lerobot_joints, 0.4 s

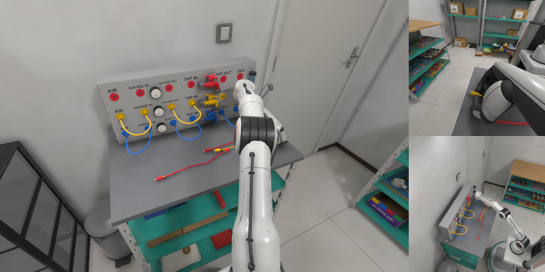R joints 30 53 51 -83 127 123, 531 -487 -3, -5 -50 -87, -99 12 -1, 0, tips 25 50 154, 26 80 156, 9 62 104, -14 57 93, -31 55 84. Torso joints 357. Base. Head -23 38. Camera 20 121 586, 72 -31 -62, -40 -92 0
{"j1.pos": 30.0, "j2.pos": 52.9, "j3.pos": 51.5, "j4.pos": -83.0, "j5.pos": 127.1, "j6.pos": 123.2, "grip.pos": 0, "thumb_x.pos": 25.2, "thumb_y.pos": 49.7, "thumb_z.pos": 153.6, "index_x.pos": 26.2, "index_y.pos": 80.0, "index_z.pos": 155.7, "middle_x.pos": 9.1, "middle_y.pos": 61.5, "middle_z.pos": 104.4, "ring_x.pos": -14.1, "ring_y.pos": 57.2, "ring_z.pos": 93.1, "little_x.pos": -30.5, "little_y.pos": 55.4, "little_z.pos": 83.7, "t1.pos": 357.4, "forward.pos": 0.0, "left.pos": 0.0, "turn_left.pos": 0.0, "pan.pos": -23.5, "tilt.pos": 38.5}

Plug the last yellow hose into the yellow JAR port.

{"j1.pos": 30.0, "j2.pos": 53.2, "j3.pos": 51.5, "j4.pos": -82.8, "j5.pos": 127.0, "j6.pos": 123.4, "grip.pos": 0, "thumb_x.pos": 26.5, "thumb_y.pos": 62.6, "thumb_z.pos": 148.4, "index_x.pos": 27.9, "index_y.pos": 68.6, "index_z.pos": 149.9, "middle_x.pos": 9.2, "middle_y.pos": 61.7, "middle_z.pos": 96.2, "ring_x.pos": -14.0, "ring_y.pos": 57.2, "ring_z.pos": 86.0, "little_x.pos": -29.2, "little_y.pos": 56.9, "little_z.pos": 78.2, "t1.pos": 357.2, "forward.pos": 0.0, "left.pos": 0.0, "turn_left.pos": 0.0, "pan.pos": -23.4, "tilt.pos": 38.5}
